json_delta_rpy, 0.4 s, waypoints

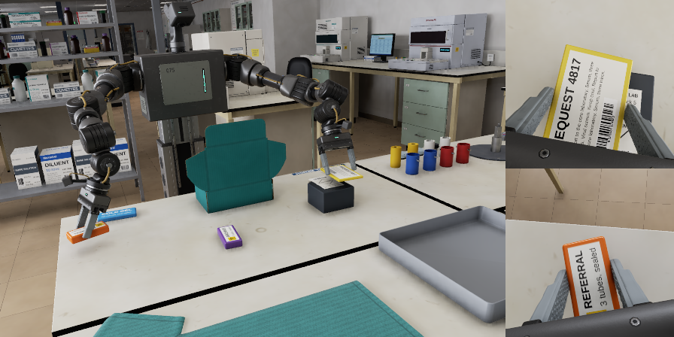R 665 -497 64, 13 -45 -88, -96 -28 0, 51. L 757 340 120, 47 -5 -88, -12 -99 -1, 89. Base. Camera 1894 -466 587, -88 37 -31, 41 91 -6

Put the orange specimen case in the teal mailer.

{"right": {"position": {"x": 1.3, "y": 1.3, "z": 0.8}, "grip": 0.44}, "left": {"position": {"x": -0.7, "y": 0.3, "z": 0.5}, "rotation": {"roll": 0.0, "pitch": -0.1, "yaw": 0.0}, "grip": 0.77}, "base": {"forward": -46.4, "left": 0.8, "turn_left": -1.9}}
